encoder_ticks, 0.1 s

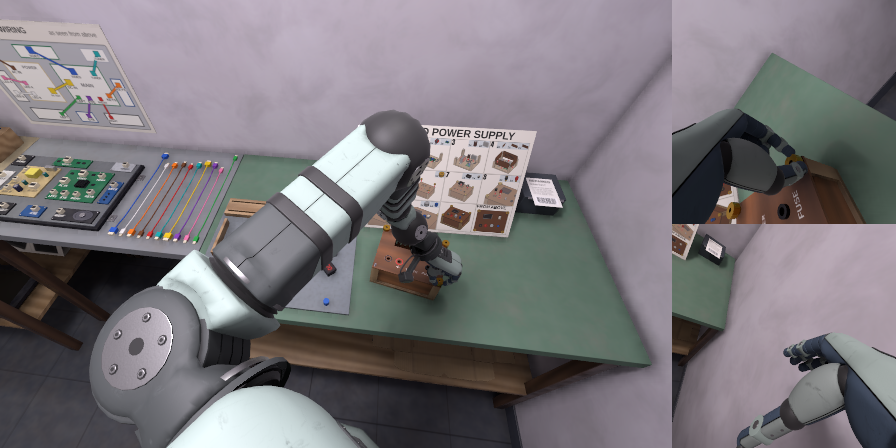R joints 166 -1 -85 100 -79 -37 -11, 332 -454 549, 0 0 -100, 100 0 0, 81, tips 13 -10 103, 18 89 104, 3 90 105, -11 90 102. L joints 106 -2 -10 87 -40 6 -50, 530 116 95, 2 -2 -100, -56 83 -3, 2, tips 15 -30 104, 13 -53 106, 5 -38 53, -8 -35 48. Torso joints 838. Base. Head 43 52. Camera 109 50 764, 45 42 -79, 69 -73 0
3933,2033,1077,3185,1153,1624,1925,81,13,-10,103,18,89,104,3,90,105,-11,90,102,3258,2027,1938,3043,1589,2117,1479,2,15,-30,104,13,-53,106,5,-38,53,-8,-35,48,838,0,0,2048,2541,2639

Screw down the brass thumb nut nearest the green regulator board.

3932,2032,1078,3186,1153,1624,1926,81,13,-10,103,18,89,104,3,90,105,-11,90,102,3241,2036,1925,2999,1553,2064,1444,0,11,-37,101,15,-43,102,5,-38,53,-8,-36,47,838,0,0,2048,2541,2639
